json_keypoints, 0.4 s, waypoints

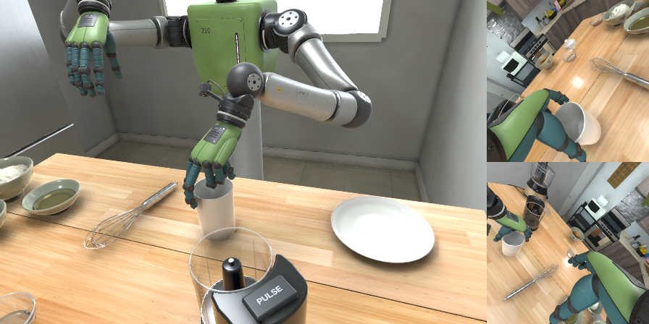R 588 0 313, 0 0 -100, 90 43 0, 96, tips 15 -12 123, 21 106 124, 4 106 125, -13 107 122, -28 104 102. L 612 248 117, 1 0 -100, -96 26 -1, 96, tips 15 11 123, 24 -102 125, 6 -105 125, -10 -40 66, -21 -39 60. Camera 1043 566 484, -75 -42 -51, -45 89 -7
{"right": {"points": [587.9, -0.3, 433.3, 535.5, -25.3, 313.3, 640.1, 24.9, 313.3], "thumb": [14.9, -12.0, 123.1], "index": [21.1, 105.6, 124.2], "middle": [3.9, 106.3, 125.3], "ring": [-12.6, 106.7, 121.6], "little": [-28.2, 104.3, 102.2]}, "left": {"points": [611.7, 248.4, 236.6, 556.5, 263.7, 116.3, 668.4, 233.2, 116.9], "thumb": [15.1, 11.0, 123.4], "index": [23.6, -101.8, 125.2], "middle": [5.9, -104.6, 125.3], "ring": [-10.0, -39.9, 66.1], "little": [-20.9, -38.9, 60.0]}}

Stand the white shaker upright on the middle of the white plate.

{"right": {"points": [587.9, -0.4, 433.3, 535.5, -25.4, 313.3, 640.1, 24.8, 313.3]}, "left": {"points": [611.8, 248.4, 228.3, 573.0, 259.3, 108.0, 652.1, 237.8, 108.5], "thumb": [15.2, -2.0, 124.4], "index": [23.6, -88.1, 125.6], "middle": [5.9, -84.7, 125.3], "little": [-21.3, -38.9, 60.8]}}
